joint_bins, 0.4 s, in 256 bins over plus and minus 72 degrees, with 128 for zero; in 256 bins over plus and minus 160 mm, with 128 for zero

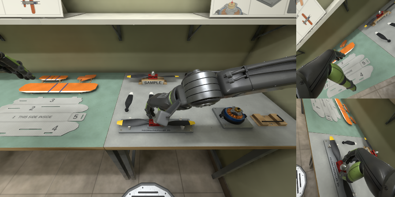R joints 124 38 -108 134 79 -53 61, 350 -32 57, 1 -1 -100, 73 68 0, 33, tips 15 23 124, 24 71 125, 6 71 125, -10 40 65, -22 39 59. L joints 119 84 -66 119 97 -104 36, 333 369 219, 0 0 -100, -100 0 0, 96, tips 15 12 123, 21 -106 124, 4 -106 125, -13 -107 122, -28 -104 102. Torso joints 269. Base. Head 0 43. Camera 103 1 394, 73 0 -68, 0 -100 0

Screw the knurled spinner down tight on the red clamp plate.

106 136 145 110 172 130 28 89 128 128 128 128 128 128 128 128 128 128 128 128 128 128 128 128 128 128 128 128 128 128 255 128 128 128 128 128 128 128 128 128 128 128 128 128 128 128 127 128 128 128 128 128
